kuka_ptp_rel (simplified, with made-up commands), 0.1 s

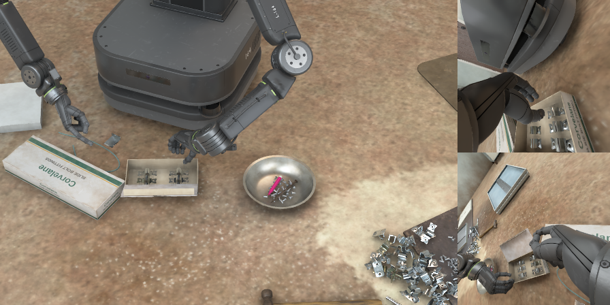R joints 82 39 -132 97 -127 -10 -52, 455 -41 207, -30 91 -30, 82 8 -56, 0, tips 27 66 80, 24 92 102, 5 34 54, -8 32 49, -18 32 46. L joints 22 43 -54 83 98 -71 -128, 352 161 70, 13 -32 -94, 72 68 -14, 23, tips 13 -21 104, 17 -56 105, 3 -57 105, -10 -58 102, -23 -60 92. Torso joints 111. Camera 1614 775 1482, -66 -25 -71, -36 93 1

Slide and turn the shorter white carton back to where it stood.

R: PTP_REL {A1 0.10, A2 0.04, A3 -0.02, A4 0.11, A5 0.01, A6 0.05, A7 0.03}
L: PTP_REL {A1 3.25, A2 -0.96, A3 -4.95, A4 -1.10, A5 0.02, A6 0.54, A7 -1.88}
L: GRIP(23.0)
L: SET_thumb({thumb_x 0.0, thumb_y 0.9, thumb_z 0.9})
L: SET_index({index_x 0.0, index_y -1.0, index_z -0.3})
